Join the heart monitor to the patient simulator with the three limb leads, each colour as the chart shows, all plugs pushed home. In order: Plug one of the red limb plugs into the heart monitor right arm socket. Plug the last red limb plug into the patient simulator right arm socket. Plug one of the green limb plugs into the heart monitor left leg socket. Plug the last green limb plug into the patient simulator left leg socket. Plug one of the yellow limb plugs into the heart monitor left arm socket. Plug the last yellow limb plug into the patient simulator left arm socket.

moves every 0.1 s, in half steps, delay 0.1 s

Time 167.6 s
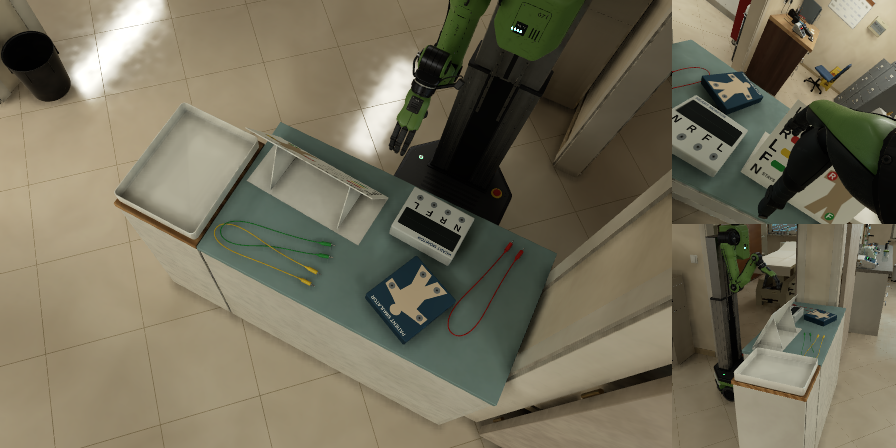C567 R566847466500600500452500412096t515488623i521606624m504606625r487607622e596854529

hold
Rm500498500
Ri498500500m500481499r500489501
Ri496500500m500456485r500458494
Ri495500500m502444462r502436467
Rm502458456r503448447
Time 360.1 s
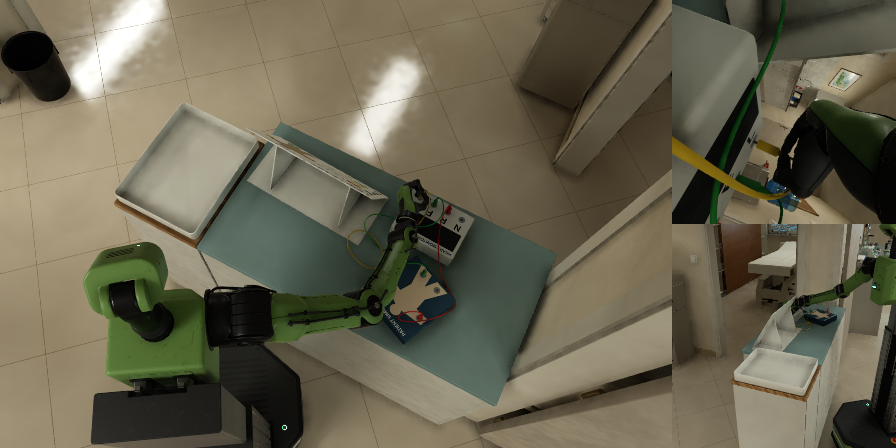C567 R583896447578530556442497582000t518536606i519553608m507543574r490540565e529851342

Rt502515492i503485490m500500497r500500497
Rt501510495i502489493m500500497
R498502501t501507497i502492495m500500497r500501497
R499506504i502491495m500500497r500501497
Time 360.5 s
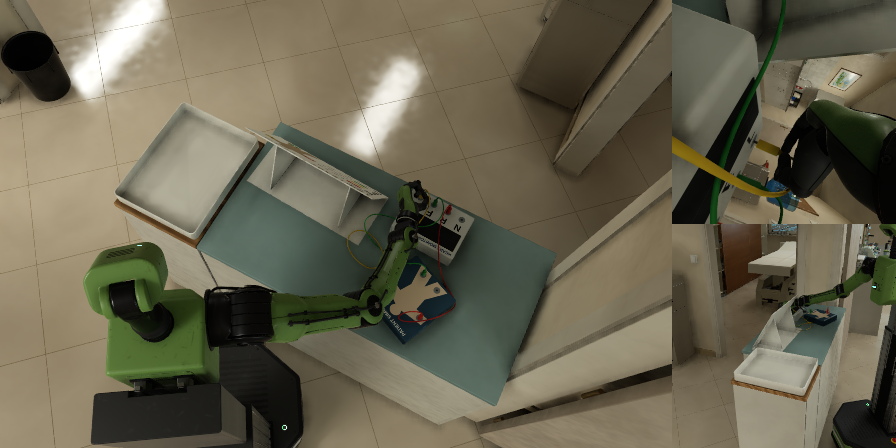C567 R583896447578530556442497582000t518538606i519553608m507543569r490540561e529851342

R499510504500502500500t500508496i501490494m500500497
R501518502t500511495i498488492m500500497r500501497
R504522499498502501500t501513493i498488491m500500497
R504522499498502501500t503514492i501486490m500501498
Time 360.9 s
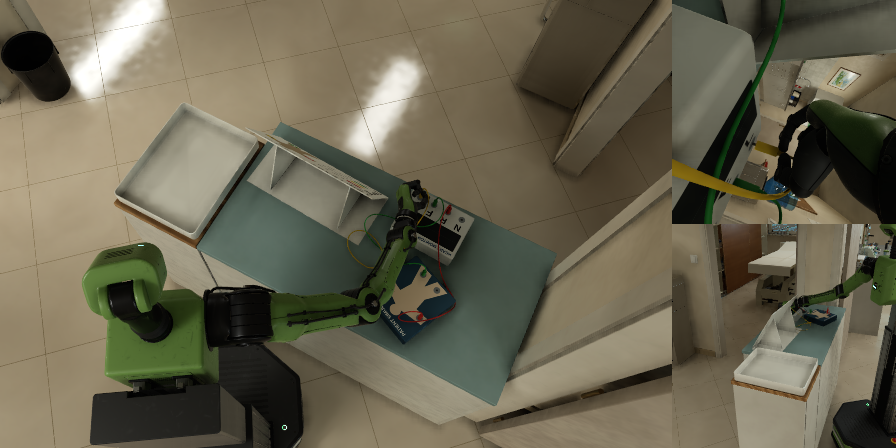C567 R583896448578529556443497582000t517537606i523553609m507543566r490541558e528852344

R504520499498502501500t504516491i503485489r500501499
R501520497t505517490i504484488m500501499
Rm500501499
hold
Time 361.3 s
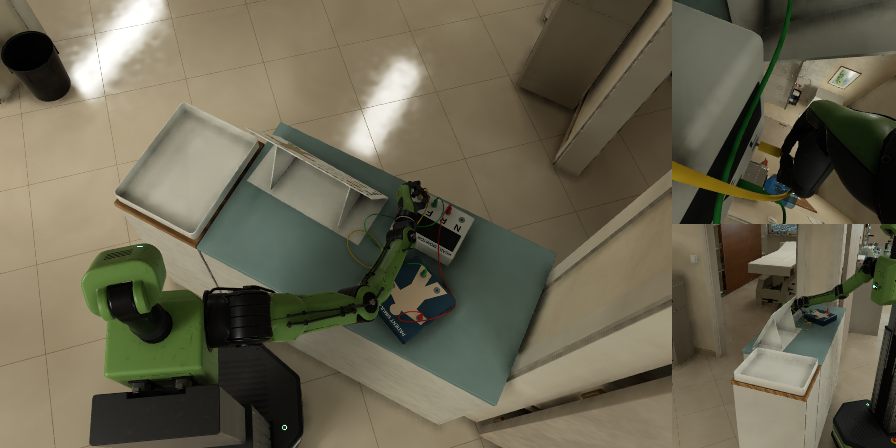C567 R583897448579528555444497582000t515538606i519552608m507544564r490543556e527852346

hold
R506516498496502501500t506520487i505481485
R508514498496504501500t506521486i505480484
R508516500
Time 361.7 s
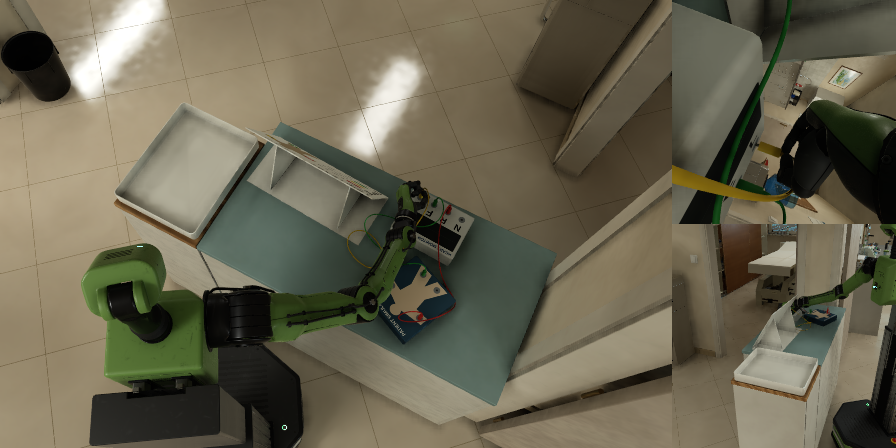C567 R583897448579529554444497583000t515538606i519552608m507545563r490543556e527852346

R506520498
R504522499498502501500
R506526498
hold
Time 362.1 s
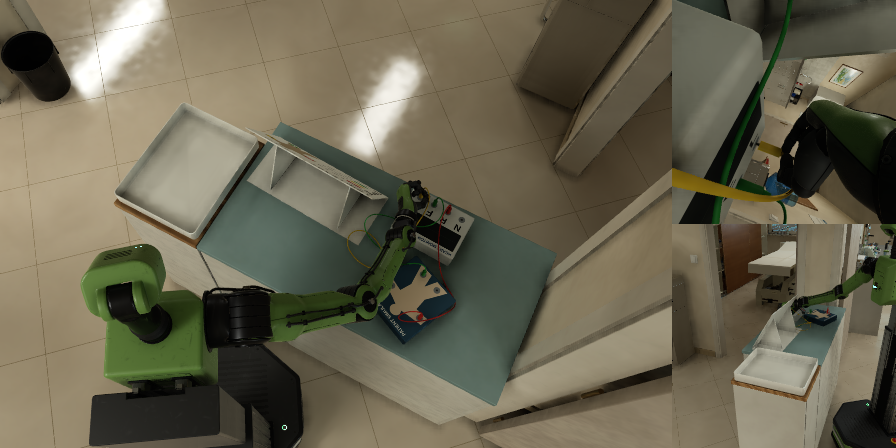C567 R584897449579529554445497583000t515538606i519552608m507545563r490543556e527852346

R505526496
hold
hold
hold
hold
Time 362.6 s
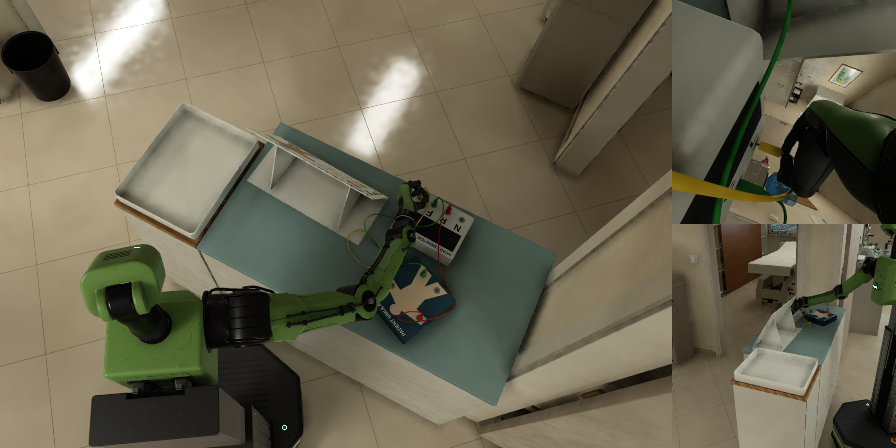C567 R584897449579528554445497583000t514538606i519552608m507545563r490543556e526852347

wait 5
R505520494
R504514492496500501500
R505516494
R505520494
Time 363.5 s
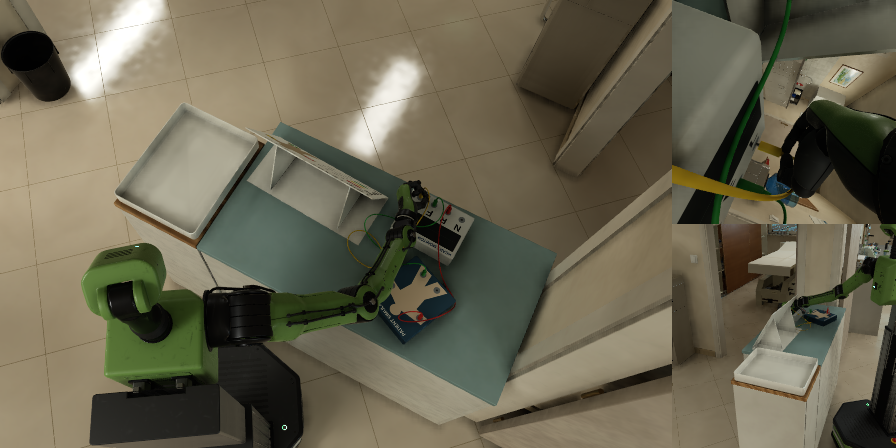C567 R584897448579529554444497583000t515539606i519552608m507545563r490543556e527852346

R502524493
R502526493
hold
hold
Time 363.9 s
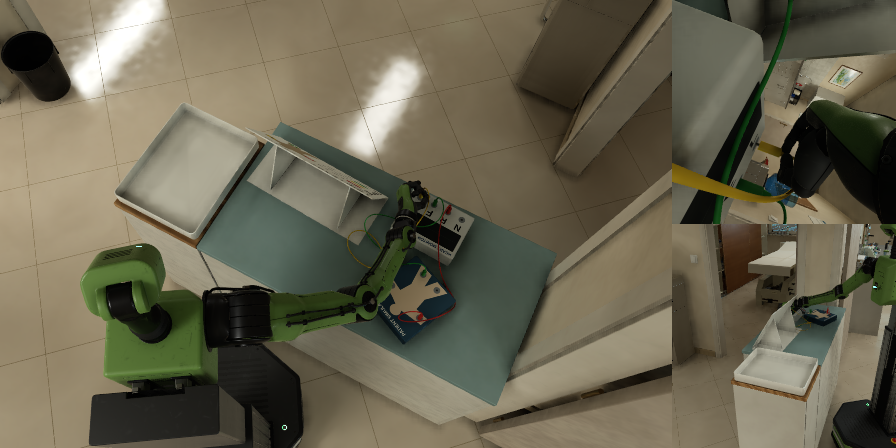C567 R583897448579528554444497583000t515539606i519552608m507545563r490543556e527852346

R503514497t505518488i504482487m500500501r500500501
R502504499496500501500t504509494i502492493m500500502r500499504
R503502501498500501500t503498499i499504498m500500506r501497507
R502502499t503494501i499509500m500499506r500499506
Rt503493502i499510501r500499506
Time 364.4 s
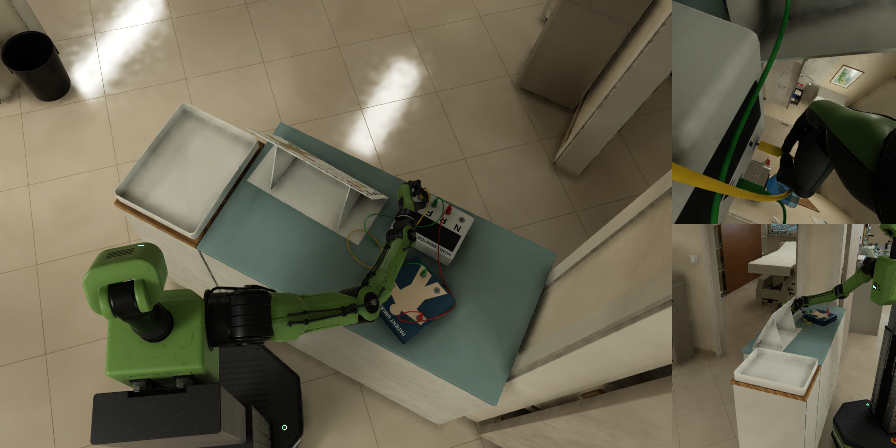C567 R584897448579529554444497583000t515538605i519553607m507545565r490541559e528852345

R499498498t502494502m499500503r500500504
R497496499500498500500t500498500i499502500
R499496496i500499500m500500505
Rt499501500m500500502
